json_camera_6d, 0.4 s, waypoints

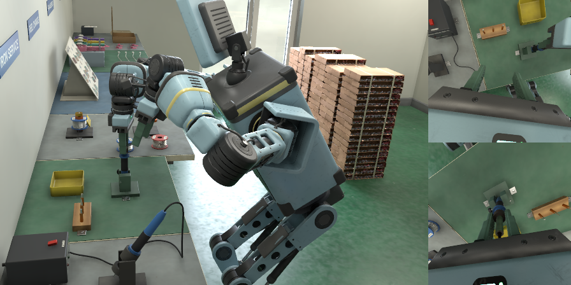R -286 18 1455, -5 93 37, -1 37 -93, 24. L -200 -15 1257, -37 83 41, 21 -35 91, 60. Base. Camera 728, 6 -93 -37
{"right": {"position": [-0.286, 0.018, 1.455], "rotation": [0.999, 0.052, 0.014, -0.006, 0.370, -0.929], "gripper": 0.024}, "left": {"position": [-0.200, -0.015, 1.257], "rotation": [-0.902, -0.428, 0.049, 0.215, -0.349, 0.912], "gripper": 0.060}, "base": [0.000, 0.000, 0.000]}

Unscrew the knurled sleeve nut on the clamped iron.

{"right": {"position": [-0.285, 0.018, 1.455], "rotation": [0.623, -0.259, 0.738, 0.781, 0.262, -0.566], "gripper": 0.000}, "left": {"position": [-0.200, -0.015, 1.257], "rotation": [-0.902, -0.428, 0.049, 0.215, -0.348, 0.912], "gripper": 0.060}, "base": [0.000, 0.000, 0.000]}
